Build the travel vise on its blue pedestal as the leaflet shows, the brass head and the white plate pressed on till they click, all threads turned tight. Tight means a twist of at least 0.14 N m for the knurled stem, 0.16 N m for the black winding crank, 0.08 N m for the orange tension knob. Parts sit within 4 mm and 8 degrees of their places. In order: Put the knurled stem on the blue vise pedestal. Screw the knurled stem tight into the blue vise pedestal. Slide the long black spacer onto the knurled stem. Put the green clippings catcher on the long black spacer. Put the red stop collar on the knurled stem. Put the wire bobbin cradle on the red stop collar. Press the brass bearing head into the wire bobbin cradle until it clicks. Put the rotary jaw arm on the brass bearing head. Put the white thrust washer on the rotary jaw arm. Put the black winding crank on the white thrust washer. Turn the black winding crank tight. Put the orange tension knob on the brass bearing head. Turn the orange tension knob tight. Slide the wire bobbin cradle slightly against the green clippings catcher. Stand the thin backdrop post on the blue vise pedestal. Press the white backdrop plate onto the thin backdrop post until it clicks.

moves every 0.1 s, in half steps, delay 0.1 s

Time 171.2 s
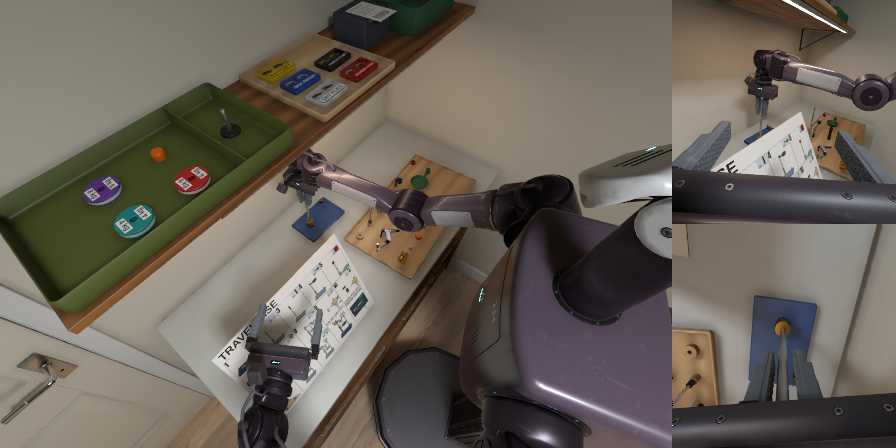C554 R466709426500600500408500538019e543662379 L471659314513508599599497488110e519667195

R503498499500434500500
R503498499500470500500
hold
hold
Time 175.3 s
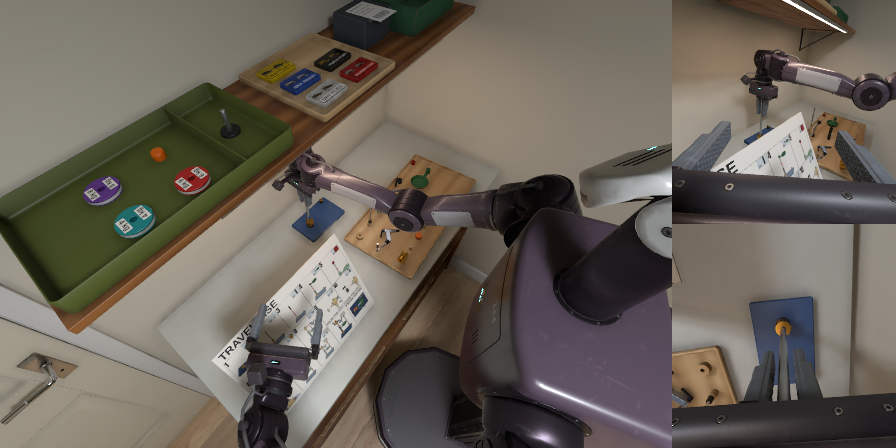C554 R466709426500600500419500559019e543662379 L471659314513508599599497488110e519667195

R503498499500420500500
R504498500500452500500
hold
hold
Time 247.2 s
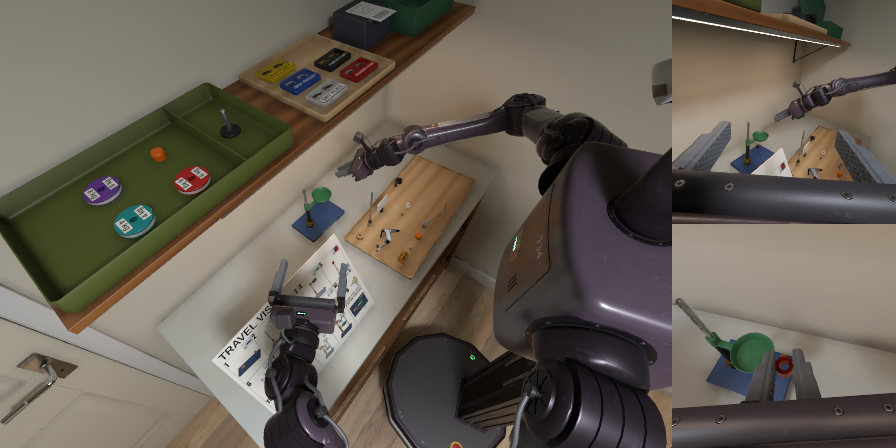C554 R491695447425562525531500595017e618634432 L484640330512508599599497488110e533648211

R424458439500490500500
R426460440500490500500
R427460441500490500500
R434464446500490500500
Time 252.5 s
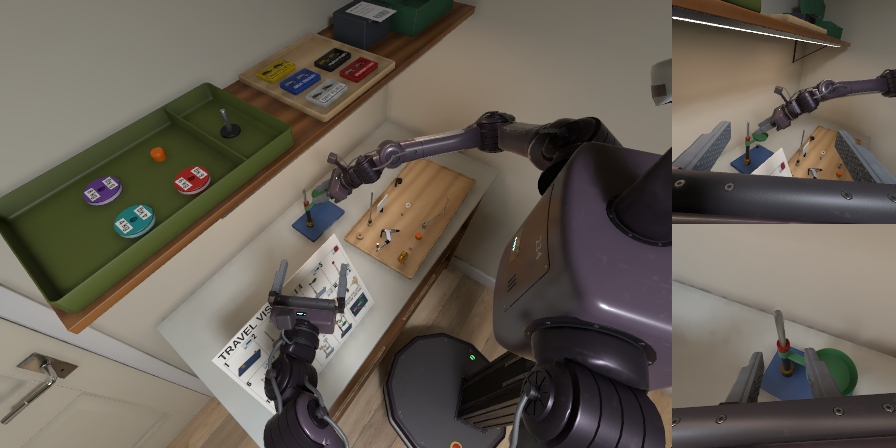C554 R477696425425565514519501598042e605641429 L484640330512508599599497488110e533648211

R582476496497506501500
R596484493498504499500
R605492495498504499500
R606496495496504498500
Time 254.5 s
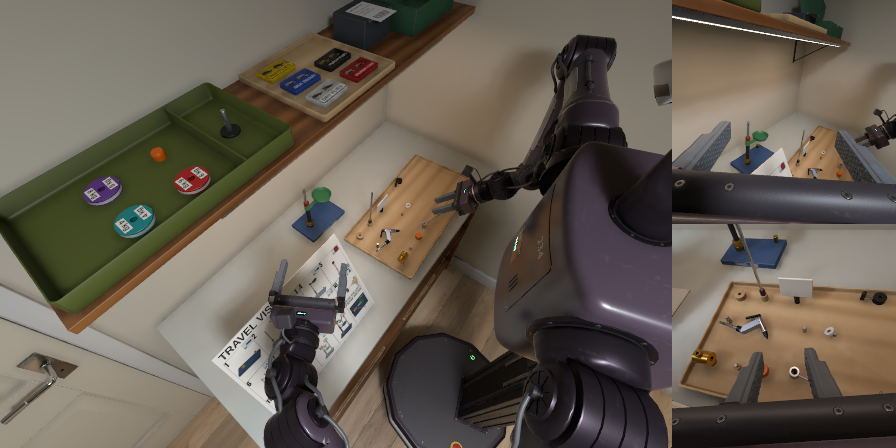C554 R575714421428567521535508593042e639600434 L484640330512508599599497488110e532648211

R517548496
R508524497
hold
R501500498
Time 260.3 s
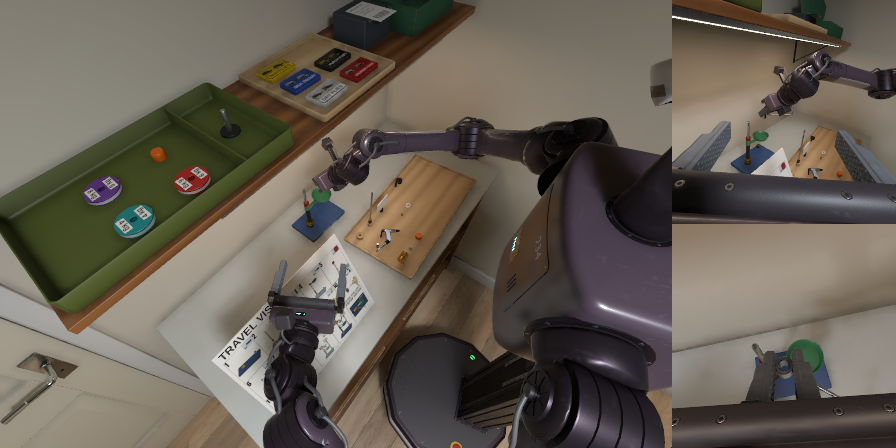C554 R476682427453571553575501566017e586643423 L483640330512508599599497488110e533648211

R438500502501508498500
R469500502
R495500502
hold
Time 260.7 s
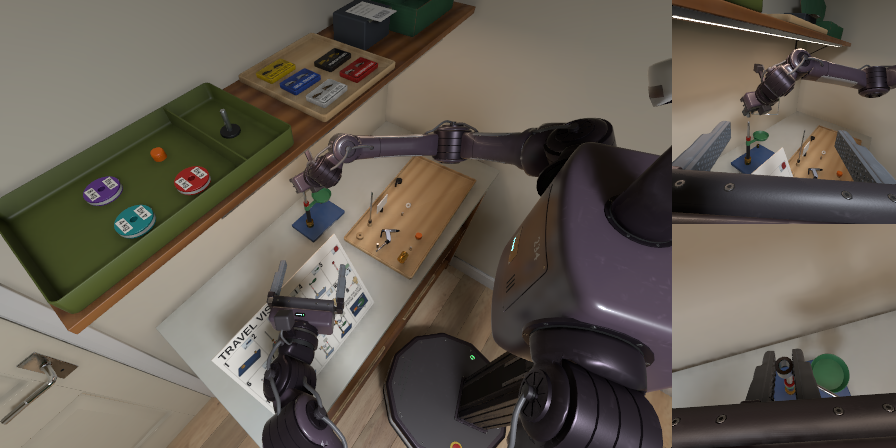C554 R464682427456571555578499563017e572641417 L483641330512508599599497488110e533648211

hold
hold
hold
R504500502
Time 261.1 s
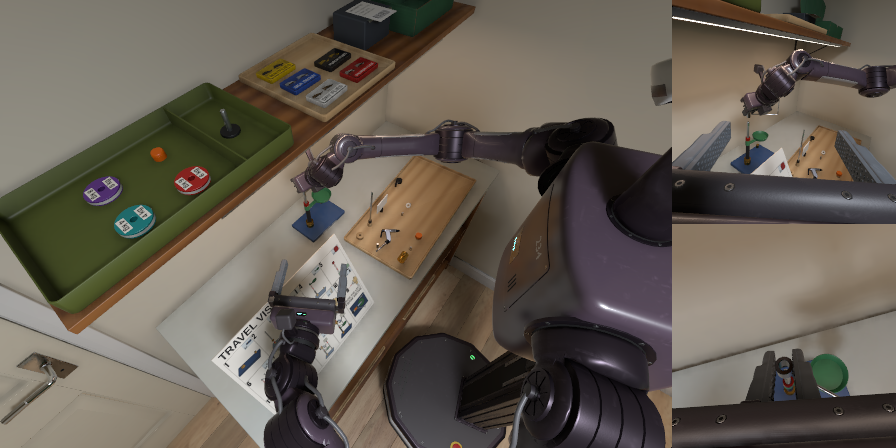C554 R465682428456571555578499563017e572640417 L484640330512508599599497488110e533648211

R504500502
R504500502
hold
hold
hold
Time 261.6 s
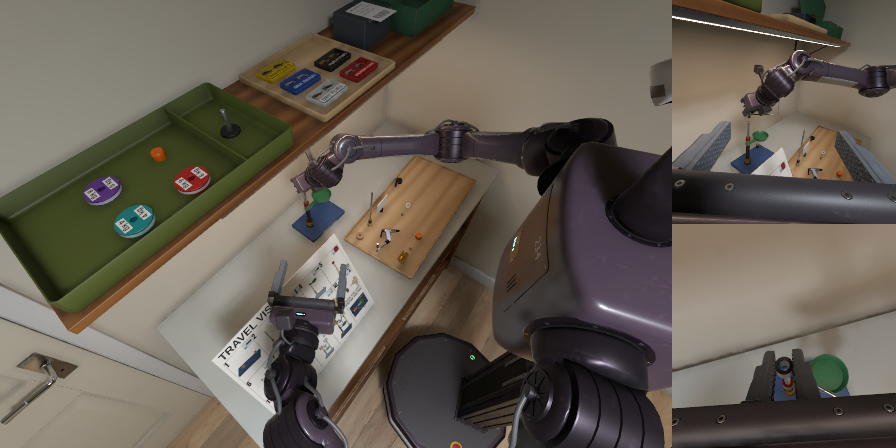C554 R465682428456571555578499563017e572640417 L484640330512508599599497488110e533648211

R504506502505500504500
R504516502506500507500
R504520502504500506500
R504520502503500503500
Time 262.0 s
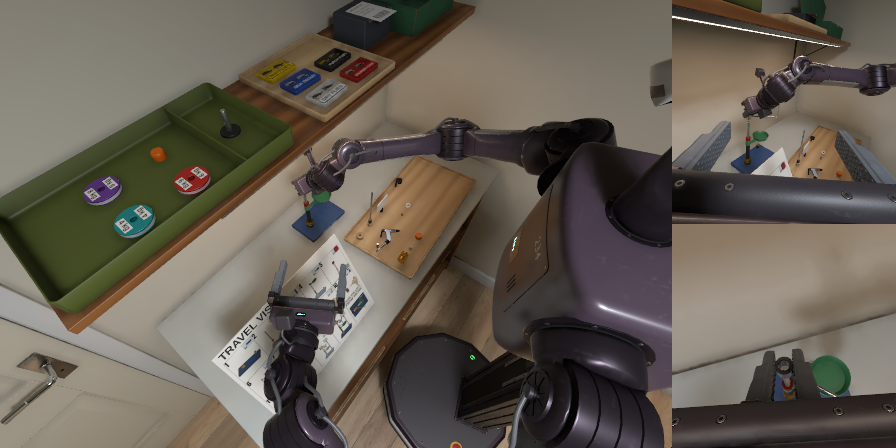C554 R465685428454568557578500563017e574640419 L483640330512508599599497488110e533648211

R504518500
R503516499
hold
R504504502
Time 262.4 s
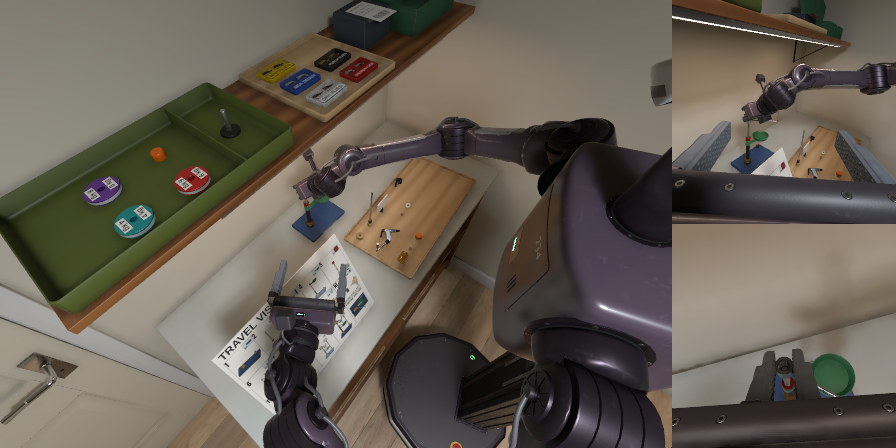C554 R464689428453567558578500563017e574639419 L483640330512508599599497488110e533648211

hold
hold
R504512502
R504526502
R504542502
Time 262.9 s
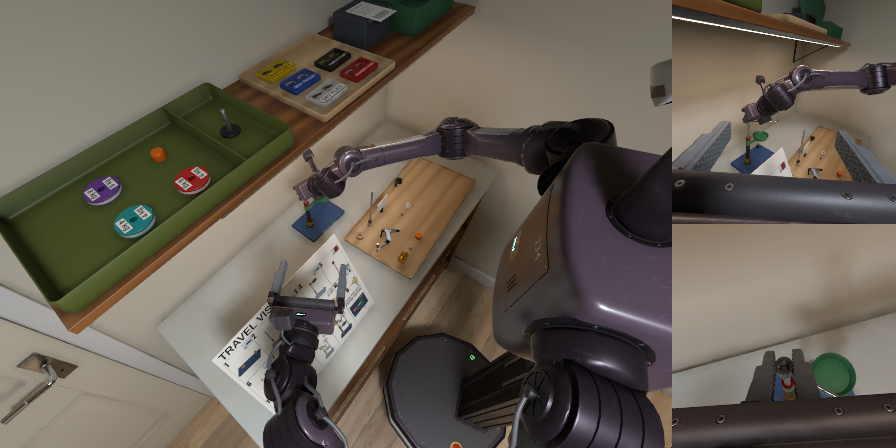C554 R464690428453567558578500563017e574639419 L483640330512508599599497488110e533648211

R504550502
R504548502
R504536502
R506526502
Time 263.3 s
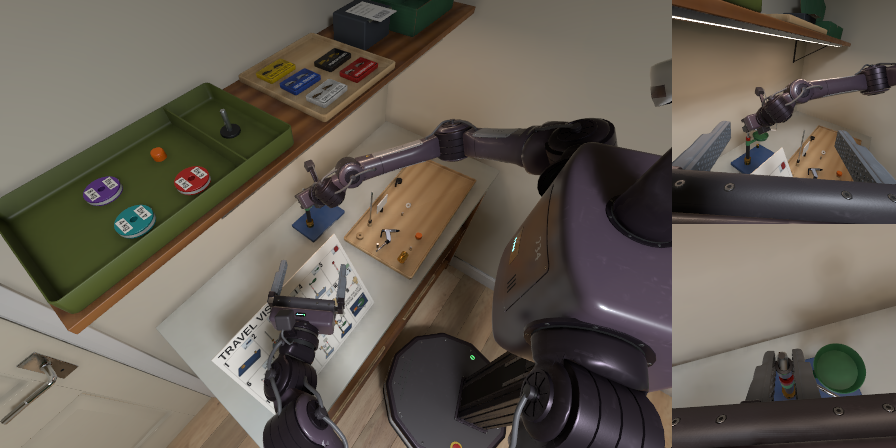C554 R464700428454567558578500563017e573640418 L483640330512508599599497488110e533648211

R504518502500500500525
R504510502
hold
hold
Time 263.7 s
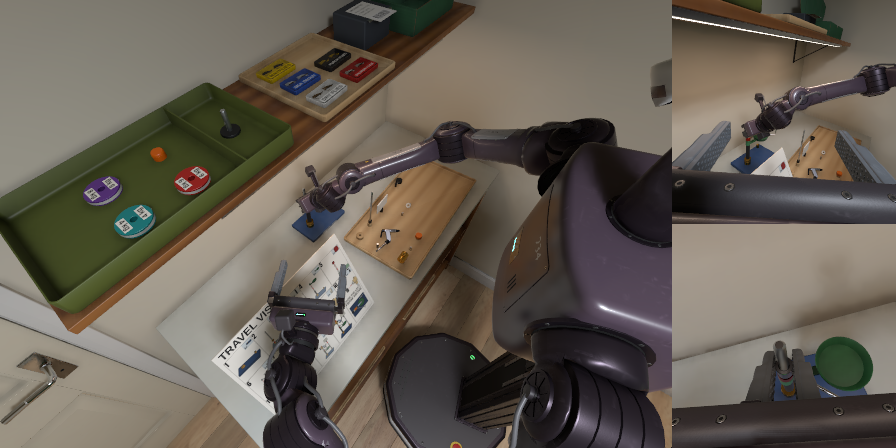C554 R464705428453567558578500563017e573640418 L483640330512508599599497488110e533648211

hold
hold
hold
hold
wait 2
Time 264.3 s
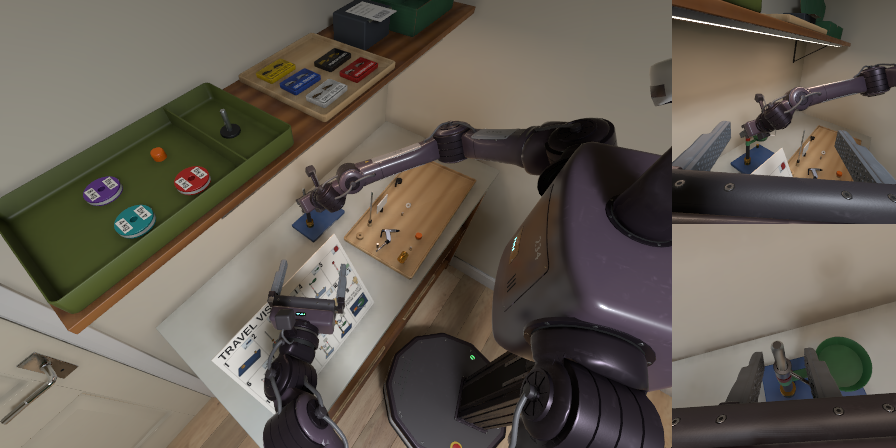C554 R465705429454567558578500563042e573640418 L483640330512508599599497488110e533648211

R503496497
hold
hold
hold
R509486493
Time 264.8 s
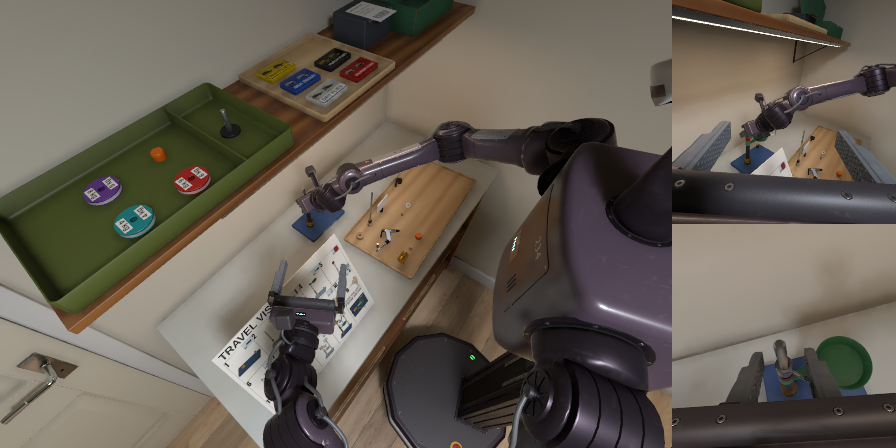C554 R465704428454567558578500563042e573640418 L483640330512508599599497488110e533648211

R519474482
R526464474
R530458469
R525462472
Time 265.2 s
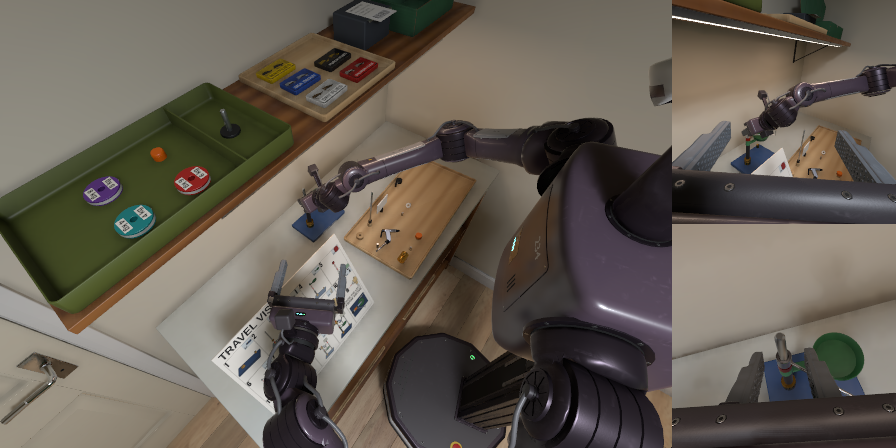C554 R468700425453567558578500563042e575641419 L483640330512508599599497488110e533648211

R519472480
R511486489
hold
R502500501502500501500
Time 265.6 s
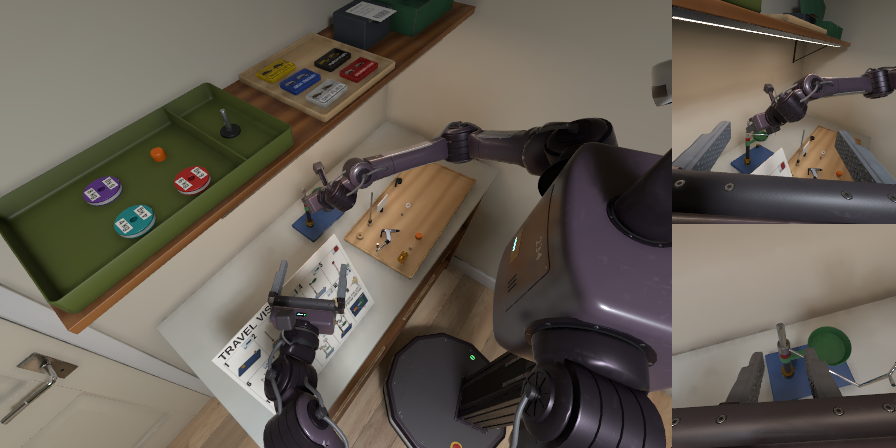C554 R472694420453567558578500563042e578643419 L484640330512508599599497488110e533648211

R502498501
hold
hold
Re507520490
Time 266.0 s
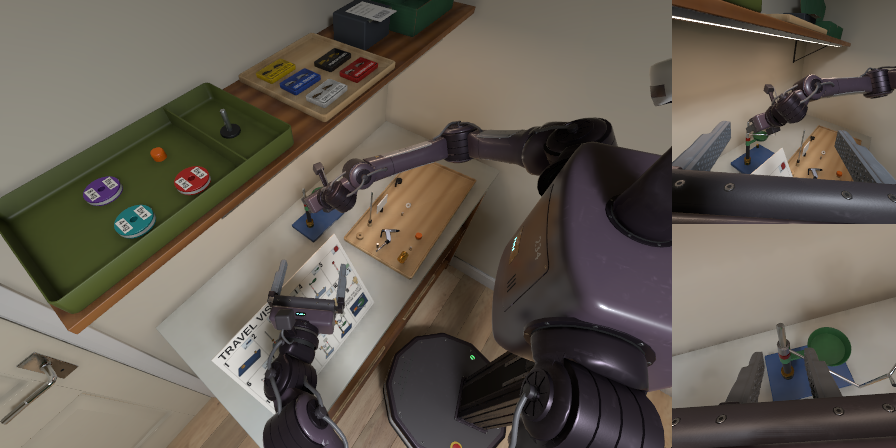C554 R471694420453566558578500563042e578642420 L483640330512508599599497488110e533648211

Re518536484
Re519536482
Re514530482
Re510528481
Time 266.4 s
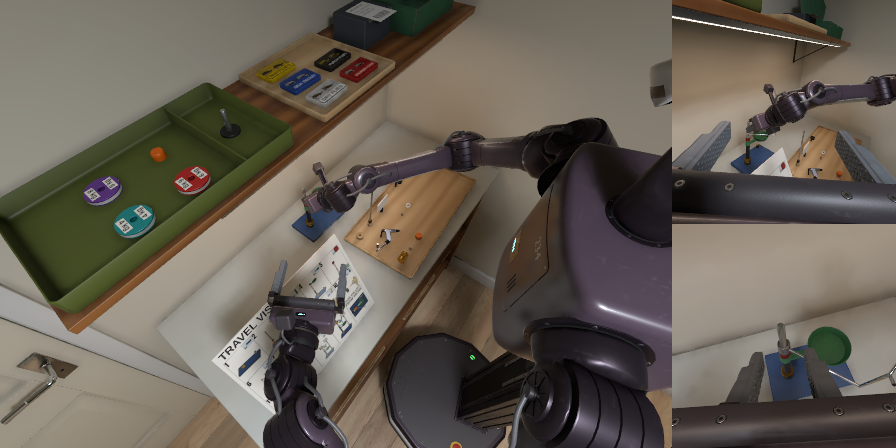C554 R471694420454567558578500563042e582648417 L483640330512508599599497488110e533648211

Re509526480
Re506524476
Re504524476
Re500524474
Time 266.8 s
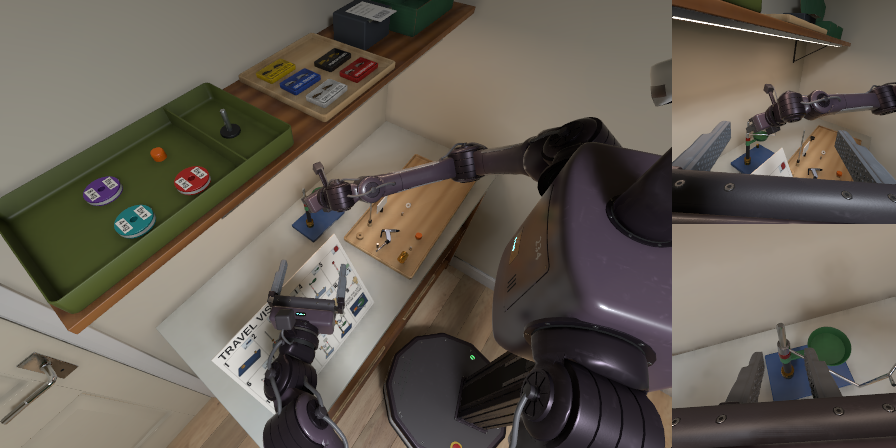C554 R471694420453567558578500563042e585655413 L483640330512508599599497488110e533648211

Re497524471
Re494522467
Re492522464
Re489522460
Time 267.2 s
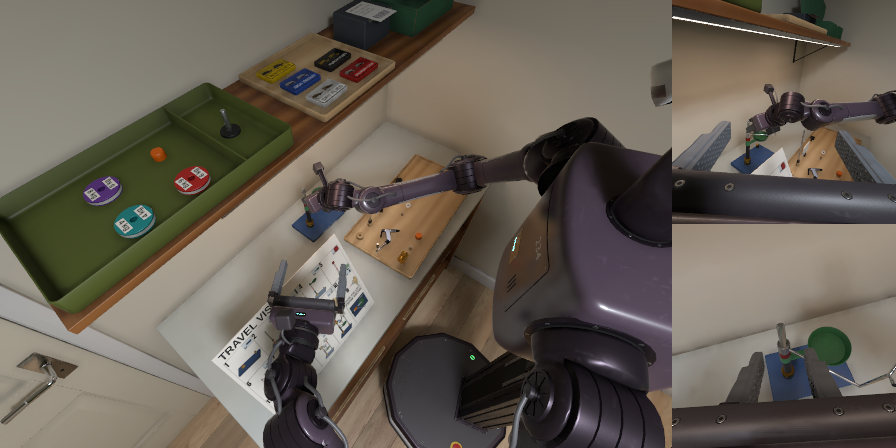C554 R471694420453567558578500563042e585660406 L483640330512508599599497488110e533648211

Re488522456
Re486522451
Re485520452
hold
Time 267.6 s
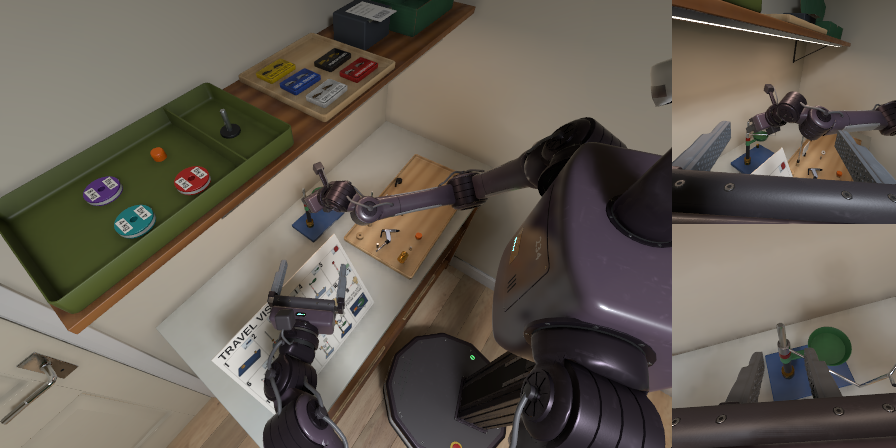C554 R471694420453567558578500563042e584665397 L483640330512508599599497488110e533648211

hold
hold
R508500501
R531508489498498499500e524502515
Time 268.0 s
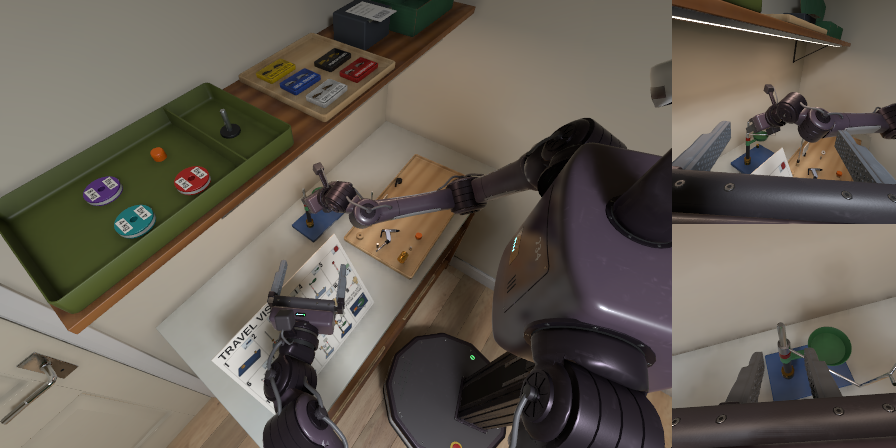C554 R471694420453567558578500563042e583667394 L483640330512508599599497488110e533649211

R556518476497496497503e549502532
R572522470497494497500e563498542
R580524467496492498505e569494542
R585528464495492496500e571494532
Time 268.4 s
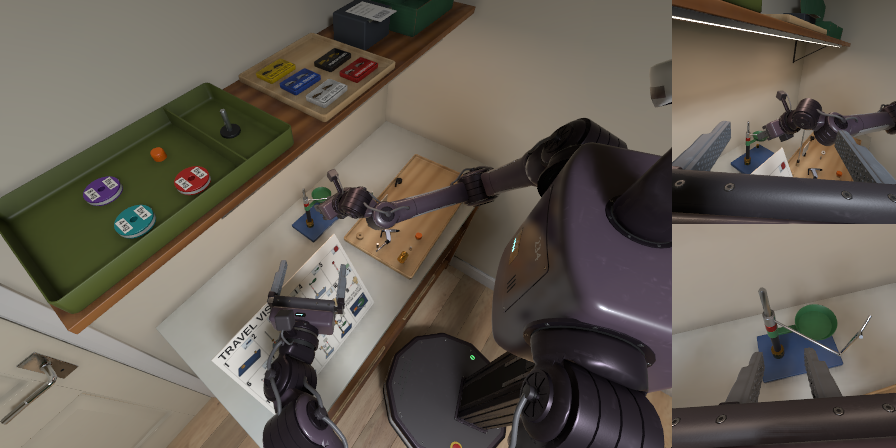C554 R484698414452568555575500566045e593666401 L483640330512508599599497488110e533648211

R588532462495492496500e569496523
R586532461495492496500e566494518
R586530461495492496504e560488517
R588528462497494497500e555484519
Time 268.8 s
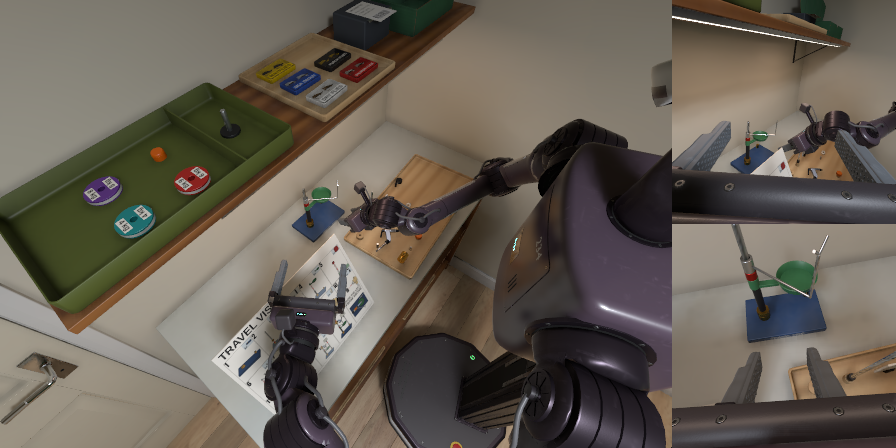C554 R503705406451572550571500570051e609664408 L484640330512508599599497488110e532649211

R588530462497492497500e550480519
R588530462495492496500e546476520
R588530462495494496504e540476519
R588530462495492496500e536476513
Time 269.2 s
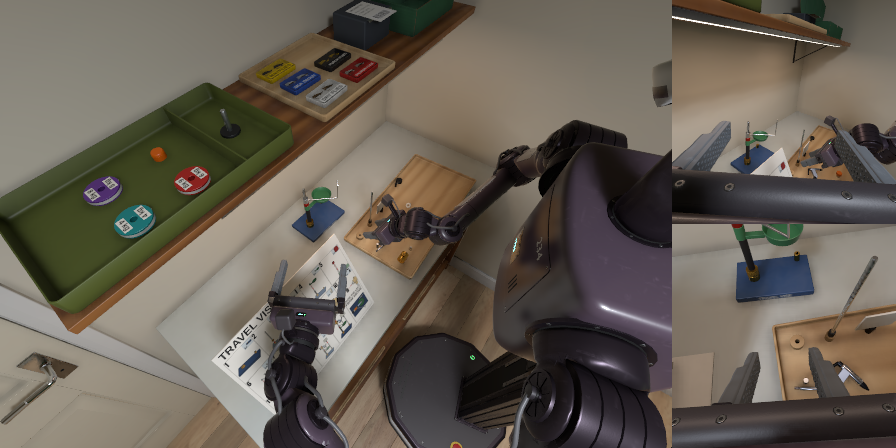C554 R522711397450574545567500574055e621659413 L484640330512508599599497488110e532649211

R586530461498492495500e533482510
R584530462498494495500
R578528464497494497503
R572524468497494497500
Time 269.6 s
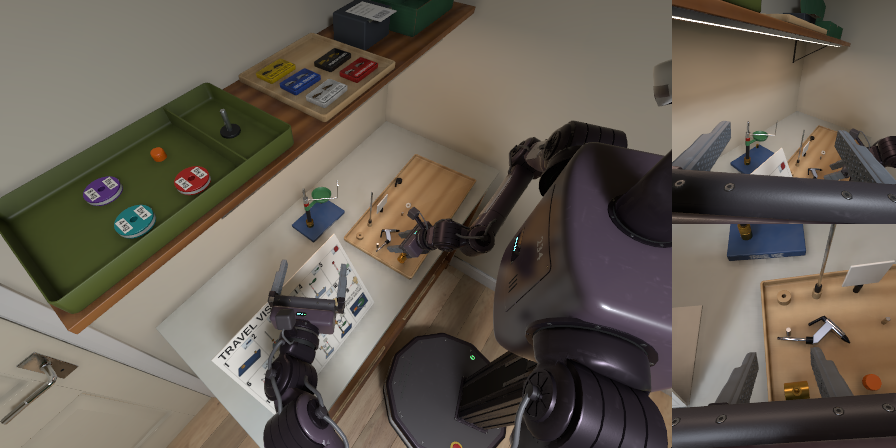C554 R541718389450577540563500578058e629655415 L484640330512508599599497488110e532648211

R561520474497494497500
R537512485
R513504495
hold
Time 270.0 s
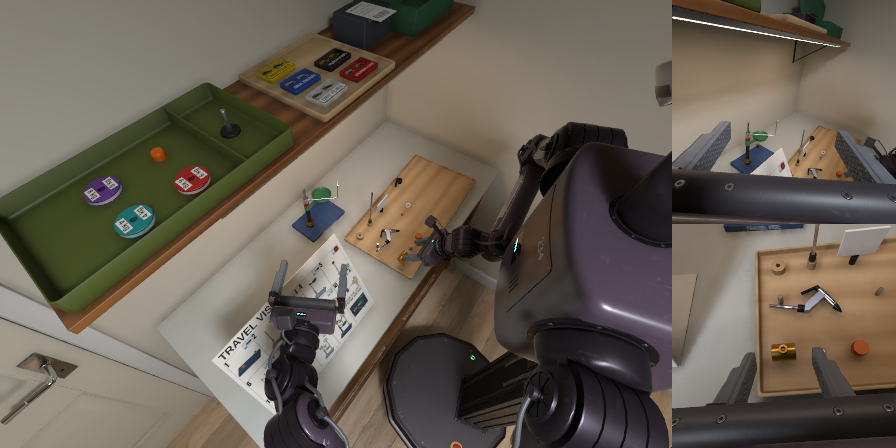C554 R551722384450579537560500580058e634652416 L484640330512508599599497488110e532648211

hold
hold
hold
R497514501
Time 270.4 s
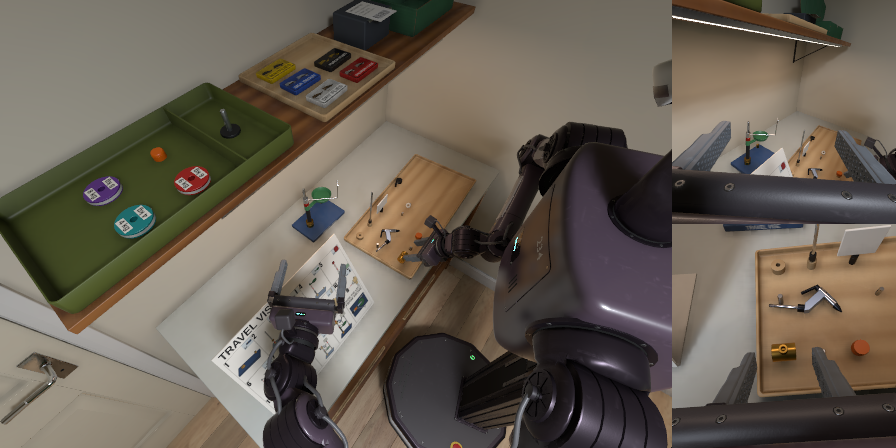C554 R551722384451579537560500580058e634653416 L483640330512508599599497488110e532648211

R491532505
R487542510
R485548511
R485542509
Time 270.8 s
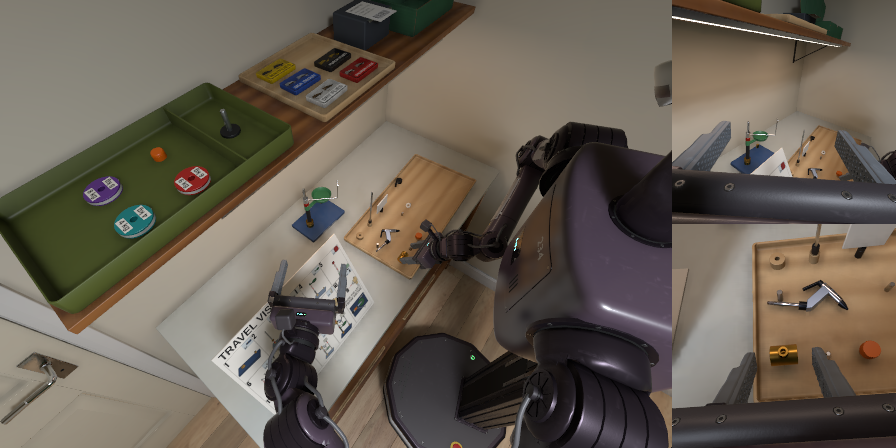C554 R549730386451579537560500580058e633653415 L484640330512508599599497488110e532648211

R488532508
R490526509
R492522508
R498512504
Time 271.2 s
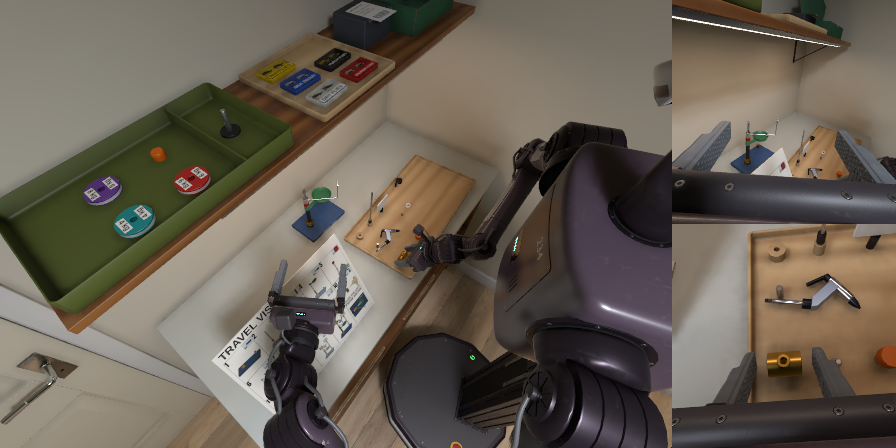C554 R545737388451579537560500580058e632655414 L484640330512508599599497488110e532648211

R502502501
hold
R503498499498500499460
R503498499498500499460
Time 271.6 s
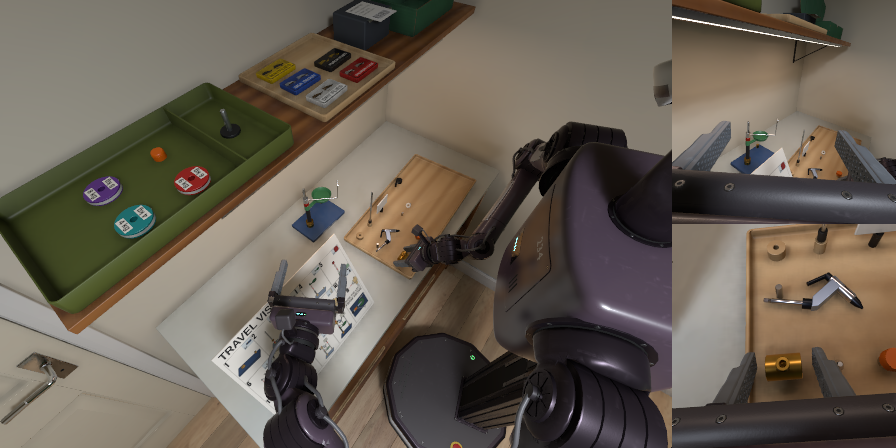C554 R545738388451579537560500580058e632655414 L484640330512508599599497488110e532648211

R503500499500500500460
hold
R501498498500500500460
R500498500500500500466
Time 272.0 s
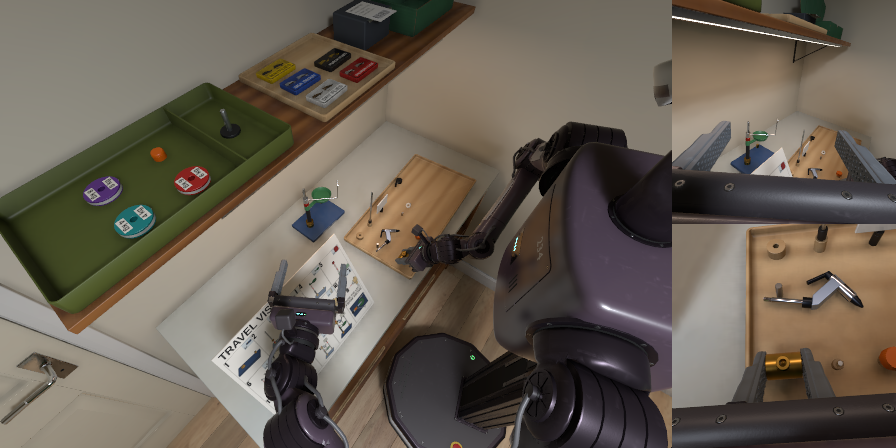C554 R545738388451579537560500580034e632655414 L484640330512508599599497488110e532648211

hold
hold
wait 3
R502480501
R499462502
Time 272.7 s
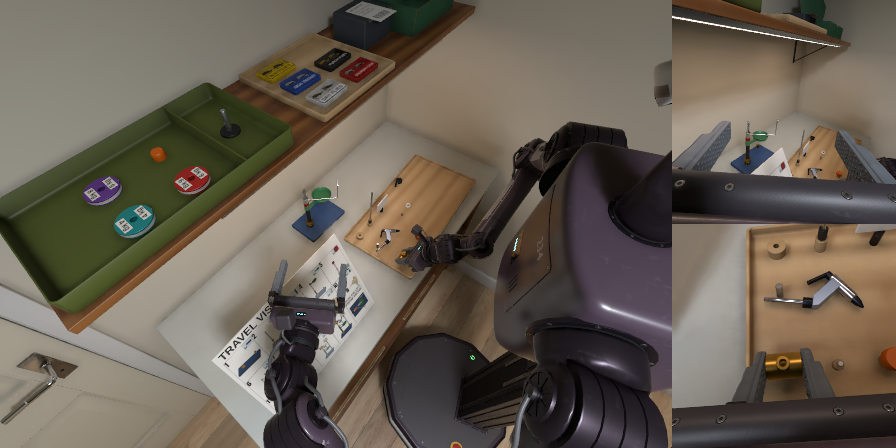C554 R545738388451579537560500580034e632655414 L484640330512508599599497488110e532648211

R486448507
R467440516
R445440527
R429444535502502501500
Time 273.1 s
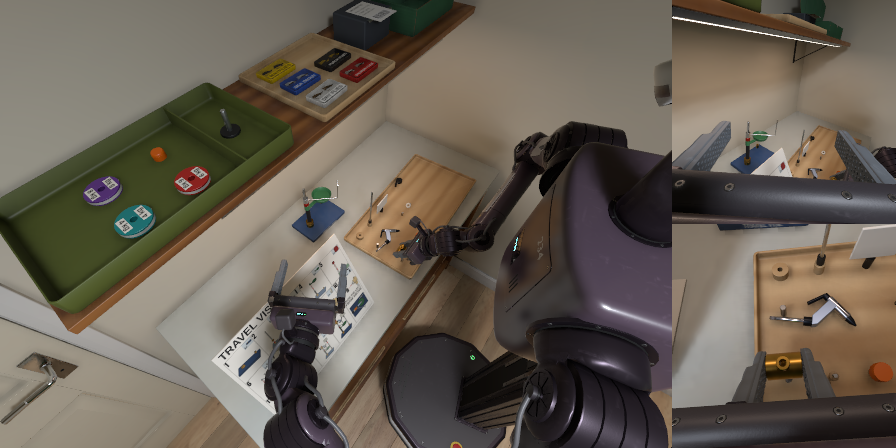C554 R541728390451579537560500580034e632652417 L484640330512508599599497488110e532648211

R424448535
R423448537499502502500e500532470
R425448538
R427448538500502500500
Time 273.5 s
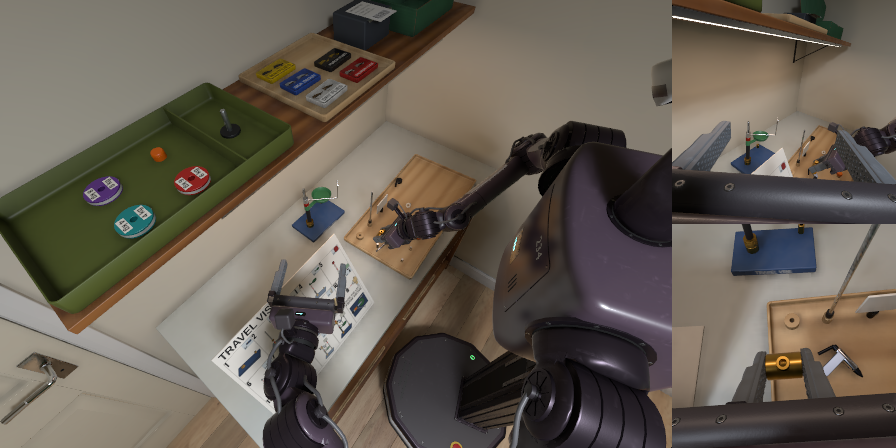C554 R524716398451579538561500579034e630654416 L483640330512508599599497488110e532648211

R424446539
R423446539500502500500
R423448537499502502500
R423448539499502502500
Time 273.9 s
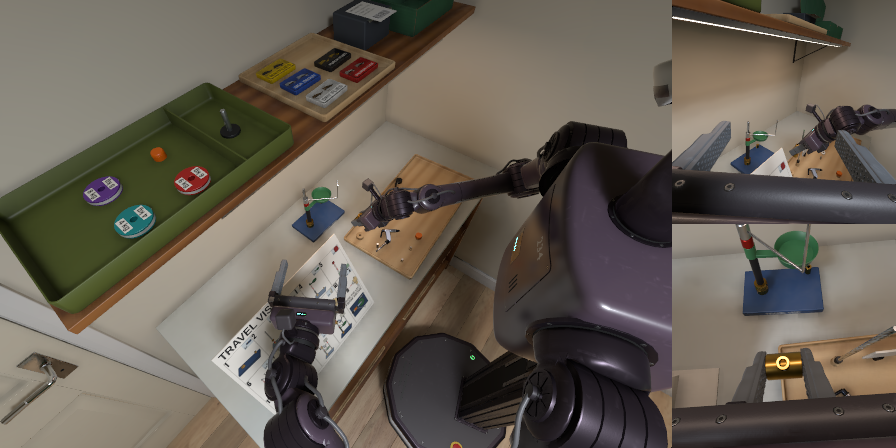C554 R507705407452579538562500578034e622666404 L484640330512508599599497488110e532648211

R425446538
R425446538502502501500
R425446538
R425446538499502502500e409488489
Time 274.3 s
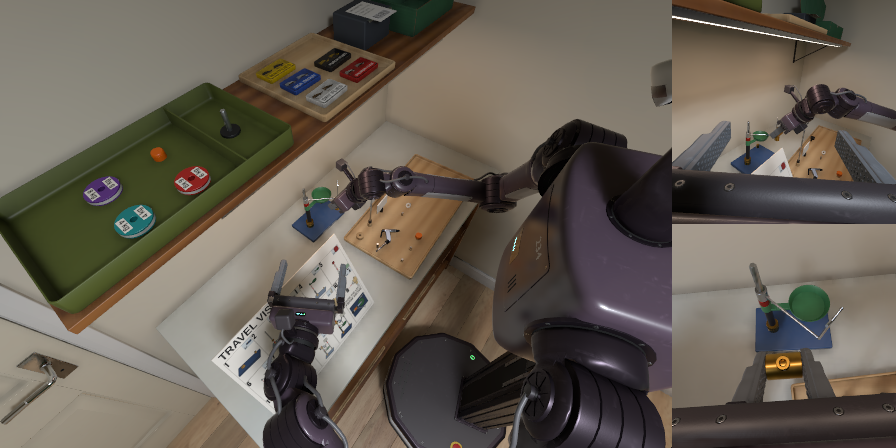C554 R489694416453579539564500577034e603670398 L483640330512508599599497488110e532648211

R428448537499502502500e412480493
R433452535502502501500e419472502
R438454532502502501500
R447460527
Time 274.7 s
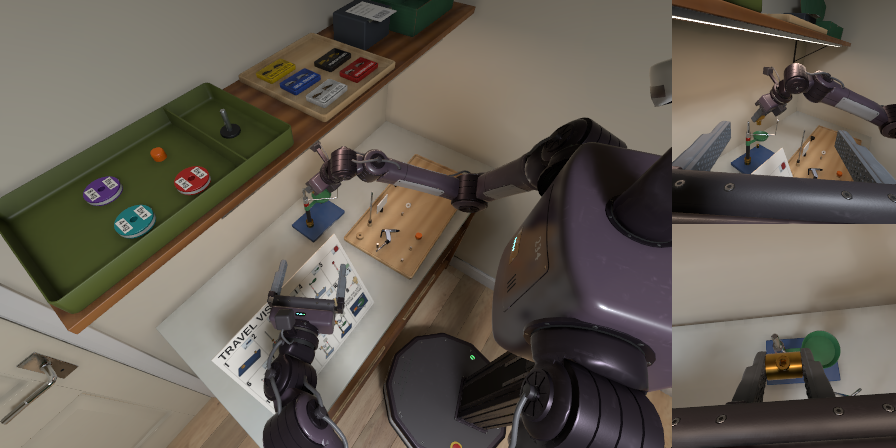C554 R472683424453579540565500576034e584666396 L483640330512508599599497488110e533649211

R471474518
R493490506499502502500
R504496500
hold
